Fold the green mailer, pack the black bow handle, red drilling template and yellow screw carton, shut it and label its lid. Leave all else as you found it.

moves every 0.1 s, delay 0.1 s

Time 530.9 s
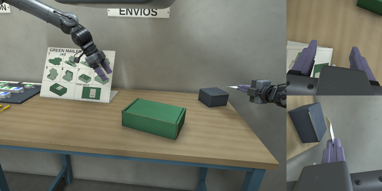C522 R618565448474517595496402517000e620486346 L460564472549586510484521404064e358472448

hold
hold
hold
R482500485500504500500
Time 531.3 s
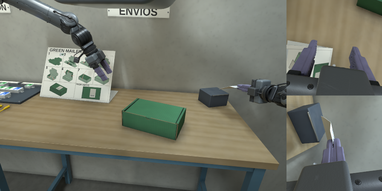C522 R618565448474517595496401516000e620486346 L459564472549586510484521404064e359472448

R463500470500509499500
R457502464500511500500
R457501466500510500500
R457500467500510500500
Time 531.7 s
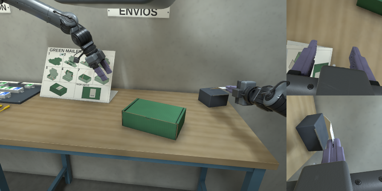C522 R599565442486517598498401517000e619486342 L459564472549586510484521404064e359472448

R458500466500510500500e490520491
R458501465500510500500e485526490
R458500466501510500500e480532486
R457500466500510500500e475536483
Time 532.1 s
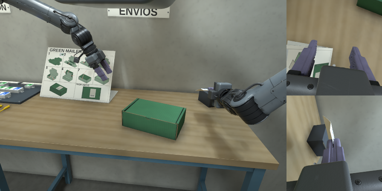C522 R576565435502518598500402518000e613494339 L459564473549586510484521404064e359472448

R457500466500510501500e469538475
R458500466501510501500e462537459
R458501465500511500500e454533445
R458501465500511500500e447526439
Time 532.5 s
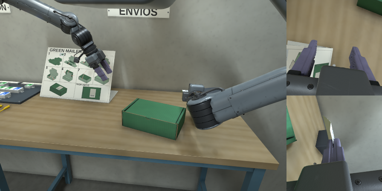C522 R553565427518517597503401517000e596510332 L459564473549586510484521404064e359472448

R459500466501510500500e441517437
R460500466500510500500e439510444
R461500466500510500500e438504451
R464500471500508500500e441497458
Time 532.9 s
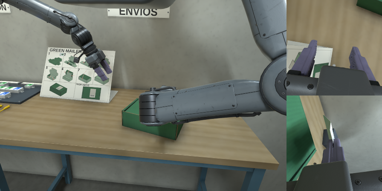C522 R530565419533517593506402516000e563519316 L459564472549586510484521404064e359472448

R470500476500507500500e451494470
R484500486500504500500
R495500497
hold
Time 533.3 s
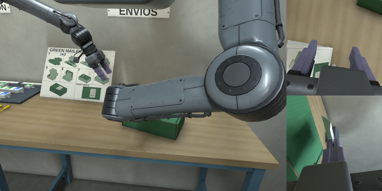C522 R517565415541517589507402516000e539517311 L459564472549586510484521404064e359472448

R500500500
R500503500
R501517501496500500500
R501530503492500501500
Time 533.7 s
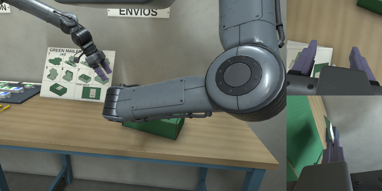C522 R517567415541518589507402517000e539517312 L459564472549586510484521404064e358472448

R500529501491500501500
R500522499492500500500
R500516498493500500500
R500513499495500500500
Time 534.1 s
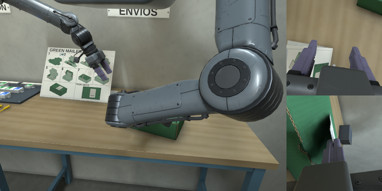C522 R518578415540530587512405528000e537518313 L459564472549586510484521404064e358472448

R500510499497500500500
R500507500
R500504500
hold
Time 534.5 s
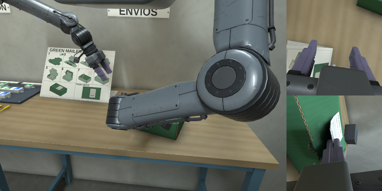C522 R517582415539534585514406531000e537519314 L459564472549586510484521404064e358472448

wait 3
R500500501
hold
hold
R500499501500500500512
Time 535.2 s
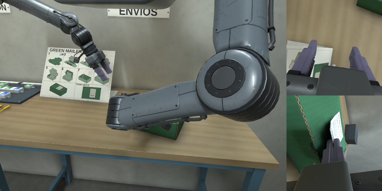C522 R517582415539534585514406531000e537519314 L459564472549586510484521404064e358472448

R500498501
hold
R500500498
R499499485498500500500
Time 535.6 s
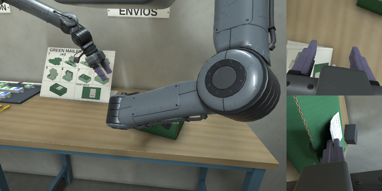C522 R517582415539534585514406531004e537519314 L459564472549586510484521404064e358472448

R498497475495500501500
R499494486488500501500
R501492508481500501500
R502499523478500501500
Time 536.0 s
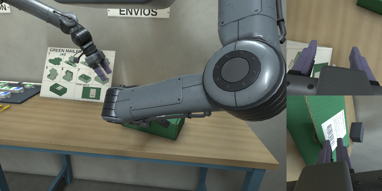C522 R515580410537547580519412543012e537516310 L459564472549586510484521404064e358472448

R502509526479500501500
R500513518487500501500
R499513508
R500509501
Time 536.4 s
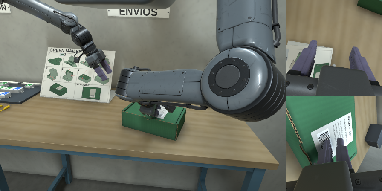C522 R519584418531567568527425561012e538518313 L459564473549586510484521404064e358472448

R500505500
R500499503
R501494507
R501494520
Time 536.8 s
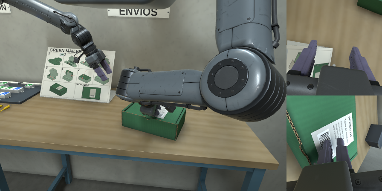C522 R519583419531567567528426561012e538518313 L459564472549586510484521404064e359472448

R502497528
R501504521
R500510509
R500508501
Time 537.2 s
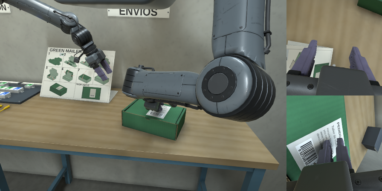C522 R523583428531567568527425561012e538522318 L459564473549586510484521404064e358472448

R501505501
R501500503
R501494508
R502493520500500500500
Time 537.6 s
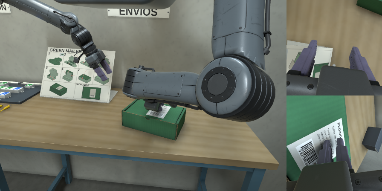C522 R523583428531567568528426561012e538522318 L459564472549586510484521404064e359472448

R502497528
R501505521
R500511509
R501508501
